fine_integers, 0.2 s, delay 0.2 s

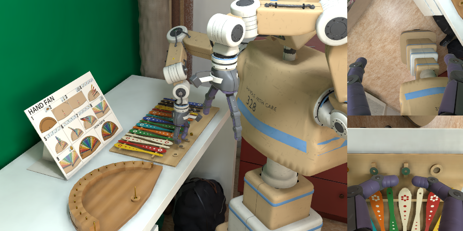R 194 -392 766, 0 0 -100, 79 62 0, 19, tips 0 -18 130, 0 18 131. L 373 167 1168, 0 0 -100, 0 -100 0, 126, tips 0 75 146, 0 -74 147. Base. Camera 903 969 1678, -39 -80 -46, -90 44 0
19446,-39233,76615,-13755,-28230,-16,1897,0,-1787,12987,0,1770,13067,37291,16744,116793,-31404,4,29,12610,0,7455,14602,0,-7403,14656,0,0,0

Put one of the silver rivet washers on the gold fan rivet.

19598,-39122,76477,-13756,-28235,-10,1908,0,-1782,12988,0,1858,13072,37292,16728,116805,-31416,5,13,12610,0,7455,14602,0,-7403,14656,0,-1,1
